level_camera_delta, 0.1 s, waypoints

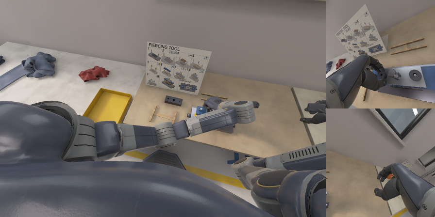R 538 369 168, 24 94 24, 66 -34 67, 27, tips 15 26 124, 24 68 125, 6 68 126, -9 40 66, -21 39 60. L 271 556 284, 0 100 -1, 24 -1 -97, 21, tips 15 -28 125, 24 -64 126, 7 -65 126, -10 -40 66, -21 -39 60. Base. Head 14 62. Camera 693, 0 88 47, 100 0 0

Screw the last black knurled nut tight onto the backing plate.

R499500500500500500499t500500500i500499500m500500500r500500500l500500499 L500499499500524500481t503470487i497516494m499516493r500500497l501500497 B500500500 E500495
